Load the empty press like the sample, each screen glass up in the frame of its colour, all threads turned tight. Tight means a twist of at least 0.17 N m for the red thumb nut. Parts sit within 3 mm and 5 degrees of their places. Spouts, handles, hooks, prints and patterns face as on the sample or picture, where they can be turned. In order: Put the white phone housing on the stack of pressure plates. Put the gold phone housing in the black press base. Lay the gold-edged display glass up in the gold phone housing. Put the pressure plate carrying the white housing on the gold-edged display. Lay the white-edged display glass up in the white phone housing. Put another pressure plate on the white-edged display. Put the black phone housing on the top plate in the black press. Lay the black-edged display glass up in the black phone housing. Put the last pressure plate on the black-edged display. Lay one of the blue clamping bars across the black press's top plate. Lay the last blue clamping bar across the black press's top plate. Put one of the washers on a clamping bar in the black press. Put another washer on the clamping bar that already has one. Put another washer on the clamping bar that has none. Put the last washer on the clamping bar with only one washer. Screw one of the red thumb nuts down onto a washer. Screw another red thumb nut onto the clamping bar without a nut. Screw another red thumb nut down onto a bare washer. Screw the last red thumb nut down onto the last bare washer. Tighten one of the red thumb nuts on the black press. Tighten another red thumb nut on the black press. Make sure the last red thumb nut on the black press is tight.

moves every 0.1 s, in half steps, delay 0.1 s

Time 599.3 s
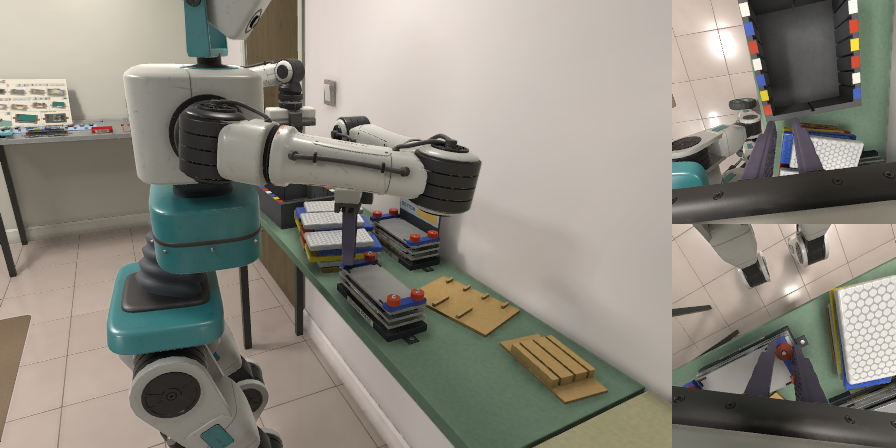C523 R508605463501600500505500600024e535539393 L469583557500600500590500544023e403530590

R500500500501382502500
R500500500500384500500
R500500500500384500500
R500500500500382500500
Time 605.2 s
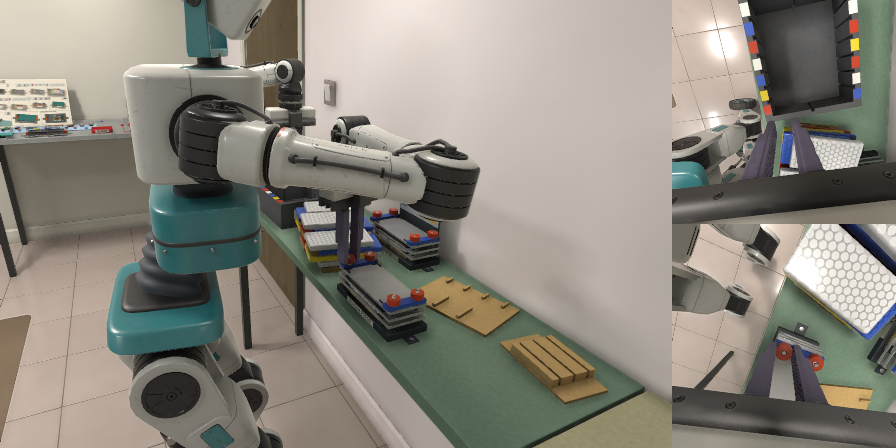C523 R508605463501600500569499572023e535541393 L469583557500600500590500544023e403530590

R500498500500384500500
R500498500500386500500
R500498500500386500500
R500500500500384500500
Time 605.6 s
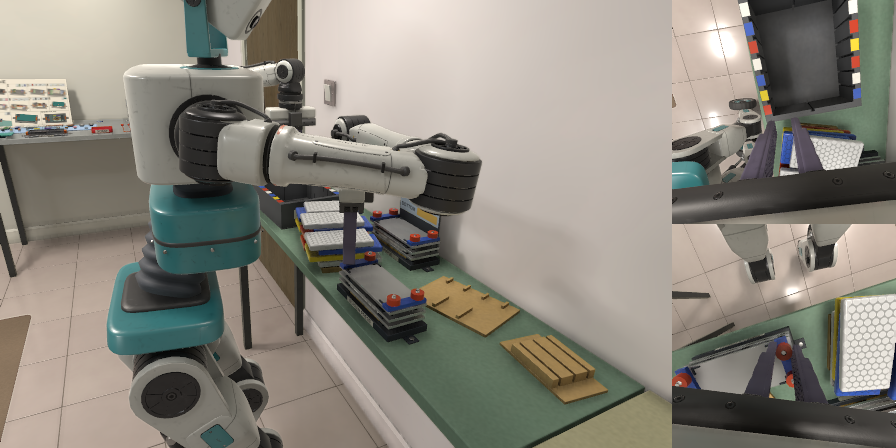C523 R508604463500600501490499599023e535539392 L469583557500600500590500544023e403530590

R500500500500384500500
R500500500500386500500
R500500500500386500500
R500500500500388500500
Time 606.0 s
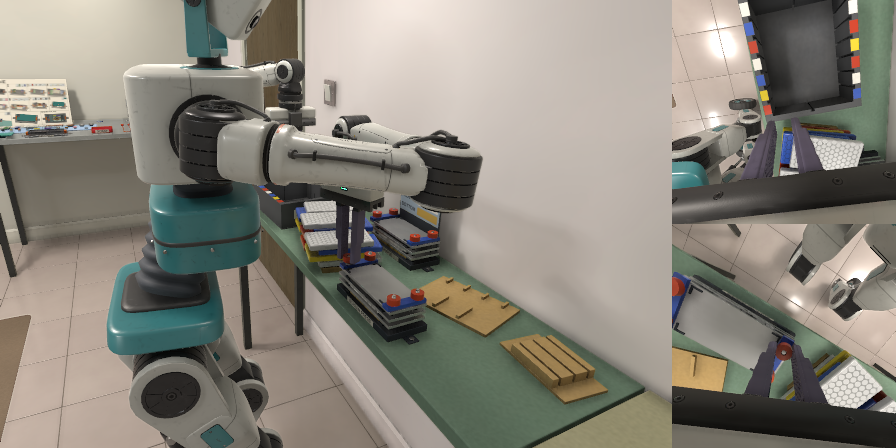C523 R508604463500600501418499557023e535538392 L469583557500600500590500544023e403530590

R500500500500402500500
R500498500500420500500
R500496500500454500500
R500496500500484500500
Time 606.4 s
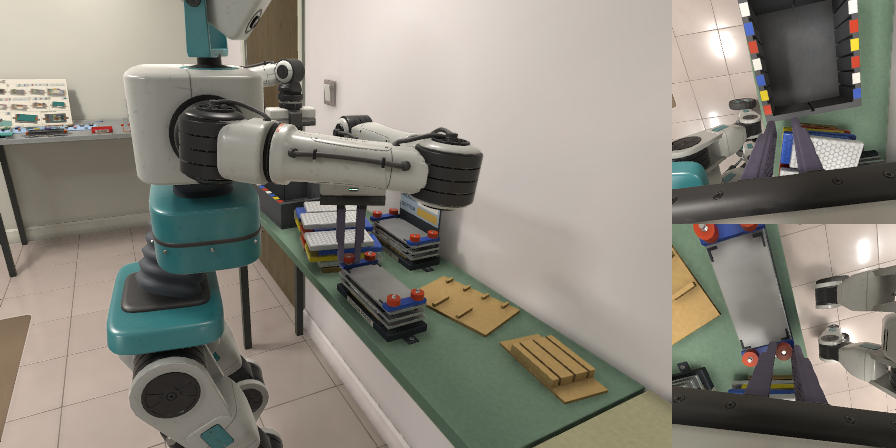C523 R508604463499600500401499488023e535537392 L469583557500600500590500544023e403530590

hold
hold
hold
R500486500 L508502479
R501472497 L519504454
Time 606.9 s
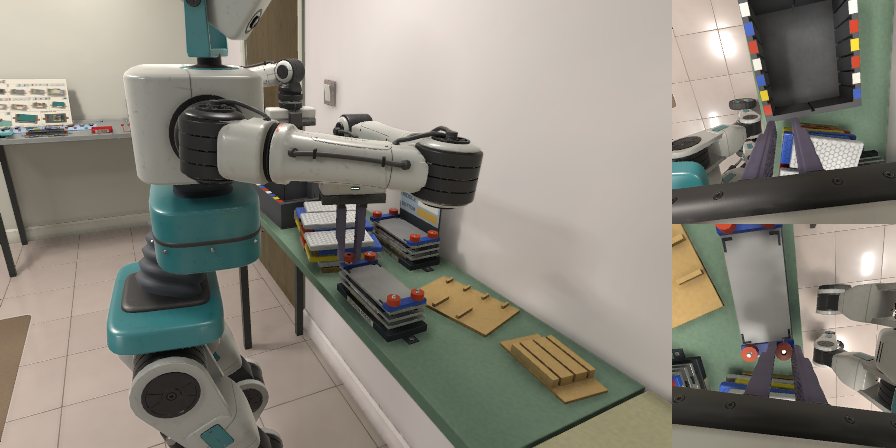C523 R508604463499600500402499481023e536537392 L469583557500600500590500544023e403530590

R505460490500504500500e501472489 L531506425e584496508
R513456475500510500500e497468471 L540508404e612496503
R530470441500522500500 L544508392e632492493
R545488407500532500500 L544508390
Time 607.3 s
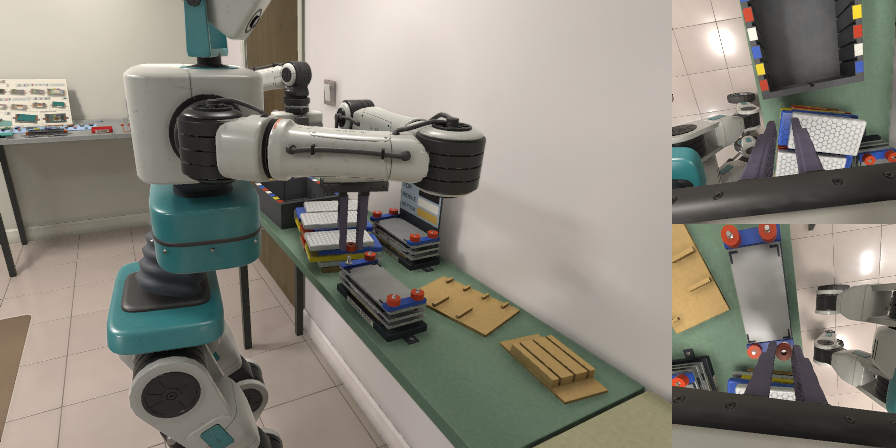C523 R509596460499600500401499484023e535531389 L475584542500600500590500544023e420530592

R551496392500538500500 L544506390
R551496394497538499500 L544508390
R543496409497532499500 L544508392
R534498427498524501500 L544508392
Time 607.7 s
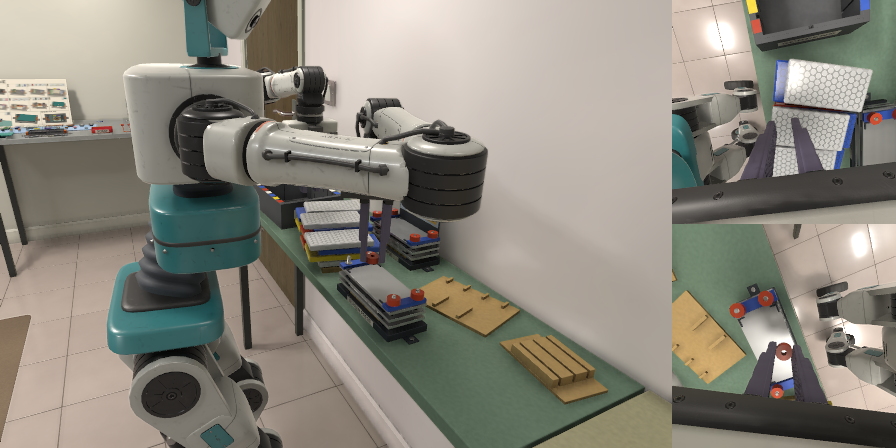C523 R520594439500600501401500510023e527531364 L485586519500600501590500544023e451529584

R521500458498514501500 L544508390
L544510390e593496415
R500500500 L544510392e582492406
Re500498500 L544508392
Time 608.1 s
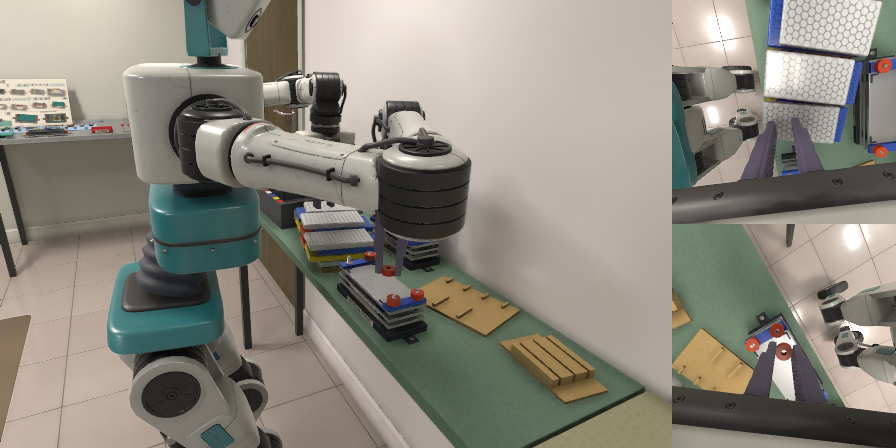C523 R525593429499600500402499522023e521531354 L495588495499600501590500544023e475529567

L544508392
L543508395
L536524414
L527536437
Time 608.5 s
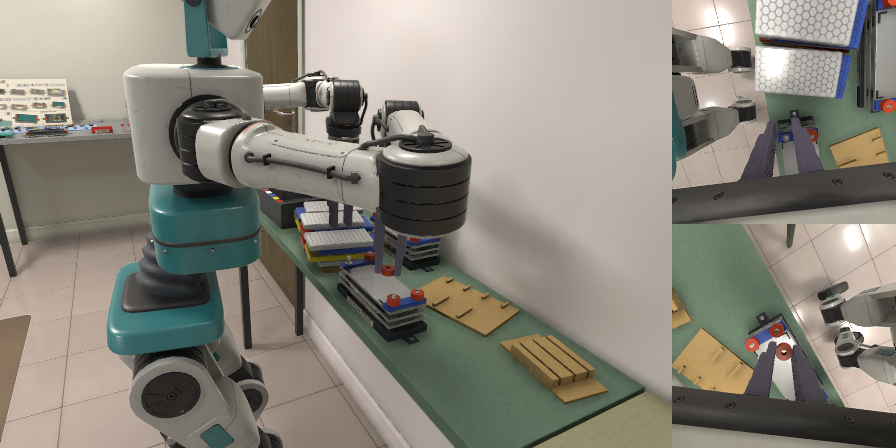C523 R525593429500600500402500522023e521531354 L504590472499600501590500544023e489528545

L515542466
L505540490
L503524501
L501508502
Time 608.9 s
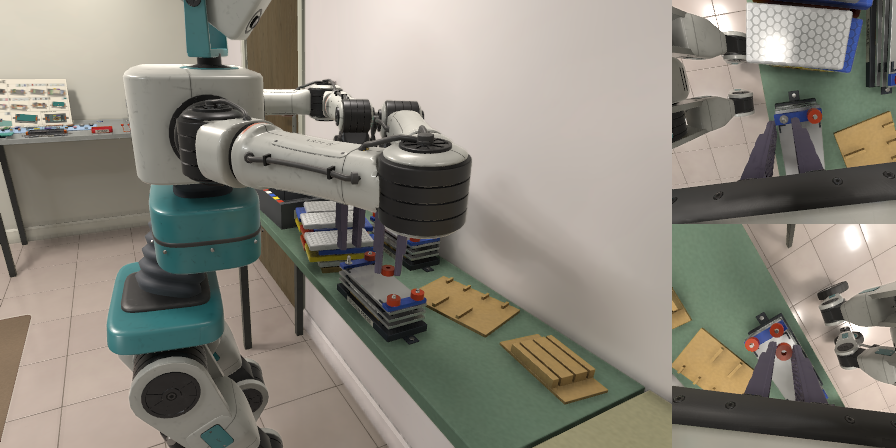C523 R525593429500600500402500522023e521531354 L508598463500600501590500544023e492532536

hold
L500500500
L500504500
L499522498
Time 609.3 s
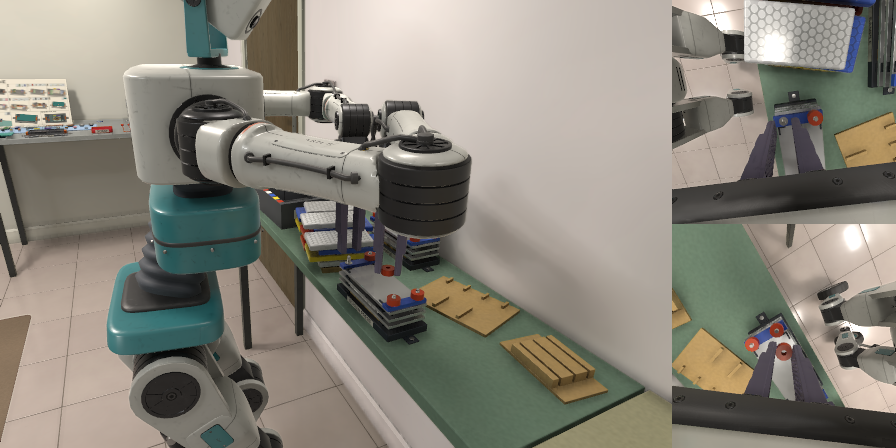C523 R525593429500600500402500522023e521531354 L508599463500600500590500544023e492533536

L499538498
L499536498
L502524499
L500510500
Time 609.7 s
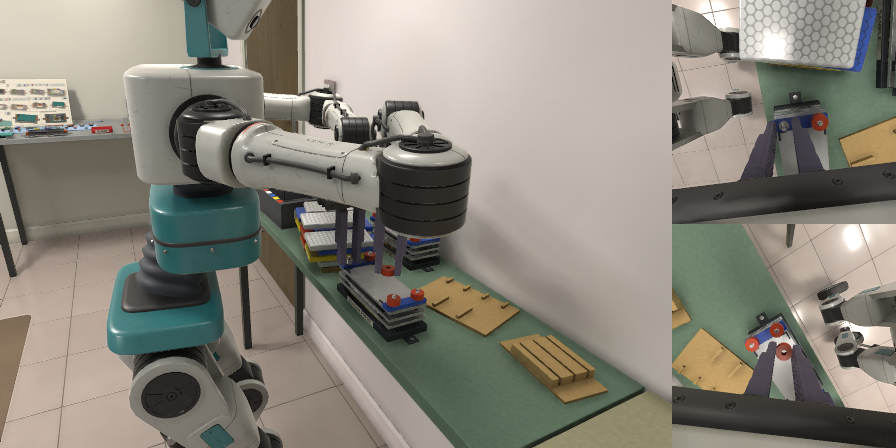C523 R525593429500600500402500522023e521531354 L508606463500600500590500544023e492536536

L500502500
hold
hold
L500502500500500500490
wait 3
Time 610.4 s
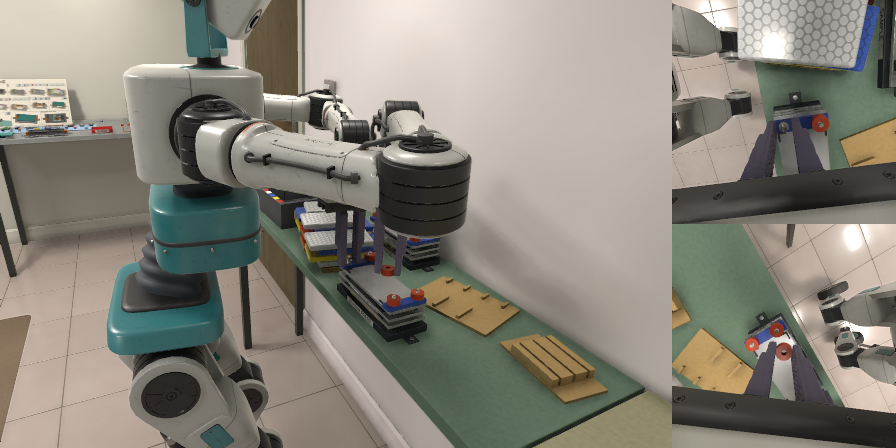C523 R525593429500600500402500522023e521531354 L508607463500600500590500544019e492537536

L501502502500498500497
L501500502
L501500502500500500500
L500500500500502500496
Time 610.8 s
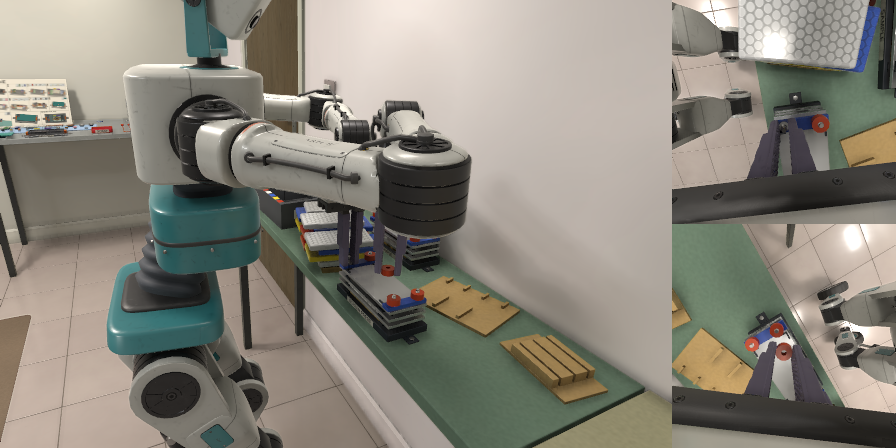C523 R525593429500600500402500522023e521531354 L508607463500600500589500545013e492537536

L500500500500500500509
hold
hold
hold
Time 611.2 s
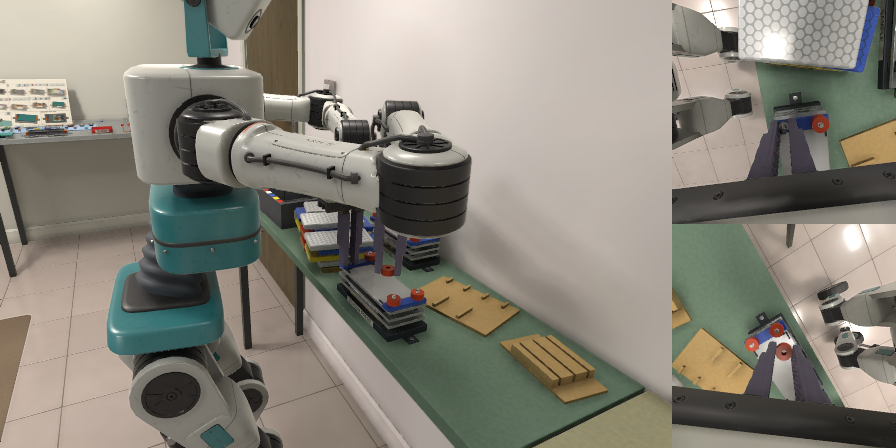C523 R525593429500600500402500522023e521531354 L508607463500600500590500545014e492537536

hold
hold
hold
L499500498
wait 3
L500500500500500500510
L500500500500500500509
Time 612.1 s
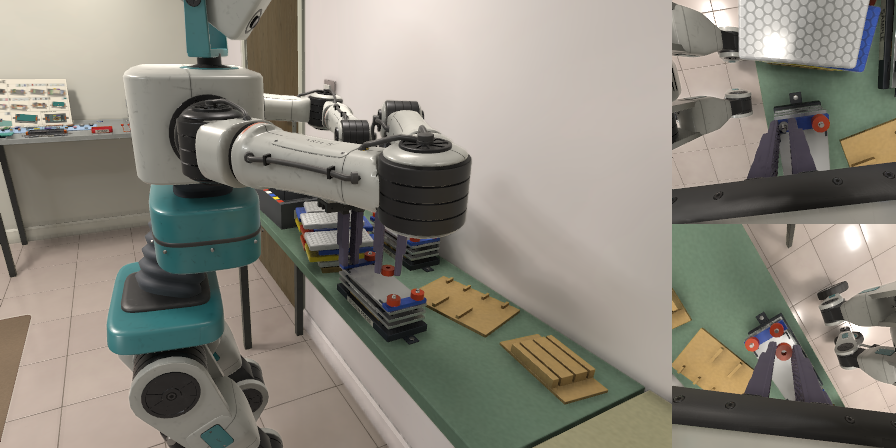C523 R525593429500600500402500522023e521531354 L508607463500600500590500545014e492537536

hold
hold
hold
hold
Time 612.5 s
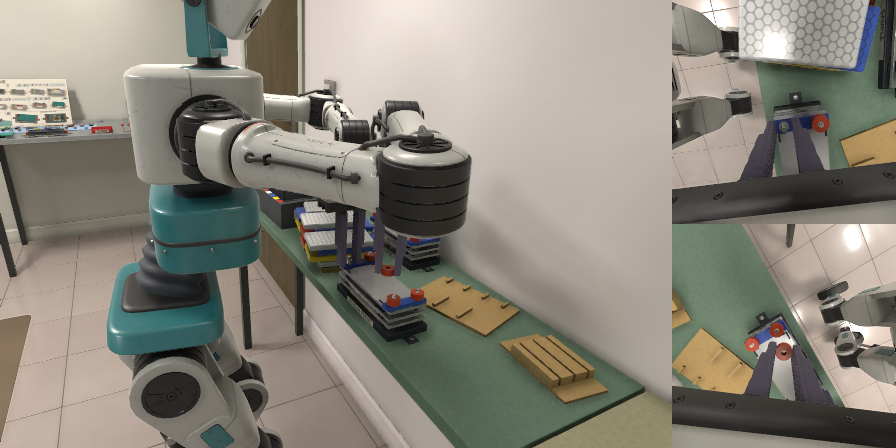C523 R525593429500600500402500522023e521531354 L508607463500600500590500545024e492537536

hold
hold
hold
hold
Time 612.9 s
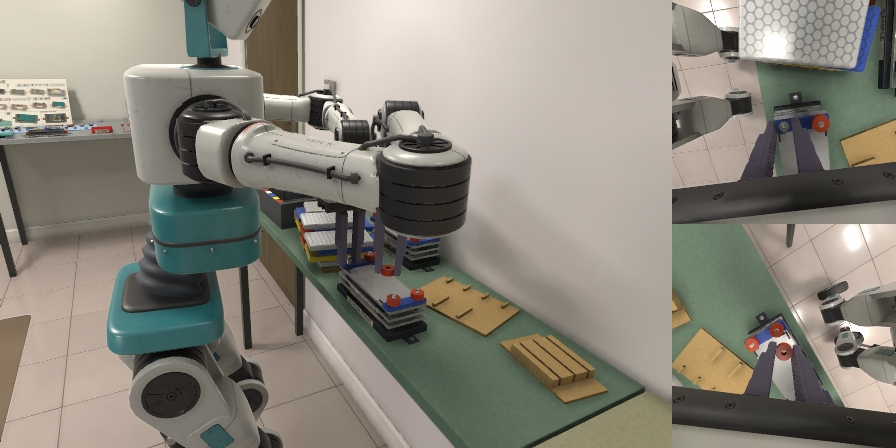C523 R525593429500600500402500522023e521531354 L508607463500600500590500545023e492537536

hold
hold
hold
hold
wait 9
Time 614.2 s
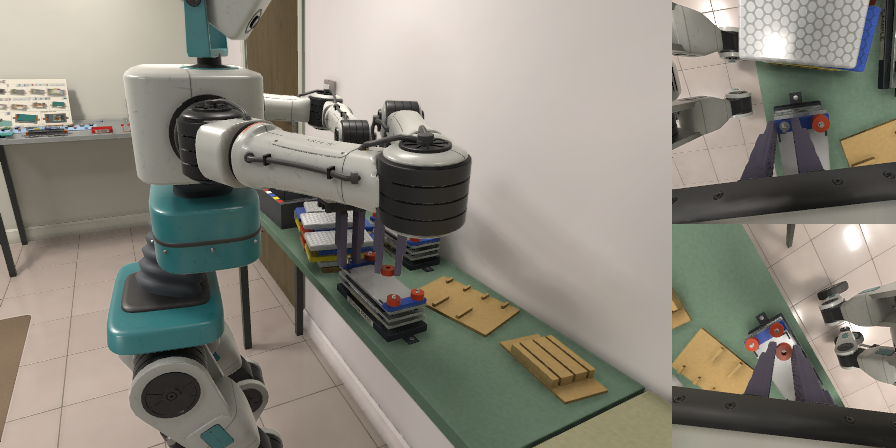C523 R525593429500600500402500522023e521531354 L508607463500600500590500545023e492537536

hold
hold
hold
hold
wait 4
